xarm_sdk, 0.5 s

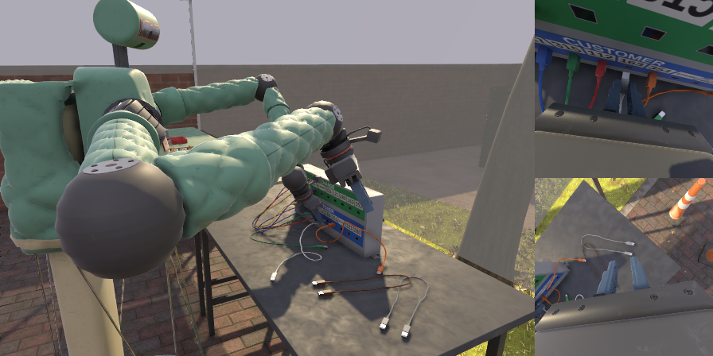R 570 -502 315, 44 -23 -87, -47 -88 0, 24. L 689 -10 65, 51 7 -86, 14 -99 0, 13. Base. Camera 150 -1140 590, 28 92 -28, 96 -29 -2
right.set_servo_cartesian([570.3, -502.3, 315.1, -179.8, -30.0, -27.9])
right.set_gripper_position(184)
left.set_servo_cartesian([688.8, -10.5, 65.3, -179.7, -31.0, 7.8])
left.set_gripper_position(99)
base.move(0.0, 0.0, 0.0)

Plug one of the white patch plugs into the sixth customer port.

right.set_servo_cartesian([569.9, -502.5, 315.1, -179.8, -30.0, -27.9])
left.set_servo_cartesian([707.5, -10.3, 65.2, -180.2, -31.4, 7.8])
left.set_gripper_position(0)
